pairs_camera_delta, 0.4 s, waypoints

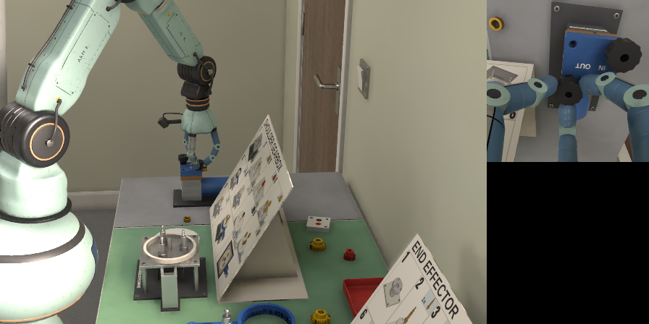R -115 -2 1898, 0 91 40, 34 -38 86, 22, tips 0 -19 146, 18 11 146, -15 8 145. Base. Camera 878, 0 -92 -40

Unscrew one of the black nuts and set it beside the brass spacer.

position x=-1 y=-2 z=+1 rotation rx=+0.1 ry=-45.7 rz=-20.0 grip=-15 thumb thumb_x=+0 thumb_y=+7 thumb_z=-3 index index_x=-10 index_y=-9 index_z=-6 middle middle_x=+8 middle_y=-3 middle_z=-3 | base forward=+0 left=+0 turn_left=+0.0
